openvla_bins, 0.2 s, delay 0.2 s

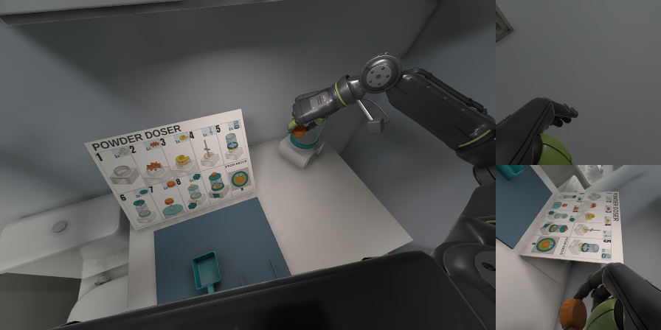R 153 -106 527, -2 26 97, -99 10 -5, 20, tips 14 22 124, 17 69 125, 6 45 63, -10 43 56, -22 41 51. L -591 -62 135, 40 -82 40, 88 46 7, 96, tips 15 12 123, 21 -106 124, 4 -106 125, -13 -107 122, -28 -104 102. Base. Head -10 53. Camera 1421, 0 -60 -80

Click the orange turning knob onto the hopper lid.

144 101 136 128 148 153 14 128 128 128 128 128 128 128 128 128 128 128 128 128 128 128 128 128 128 128 128 128 255 128 128 128 128 128 128 128 128 128 128 128 128 128 128 128 128 128 128 128 128
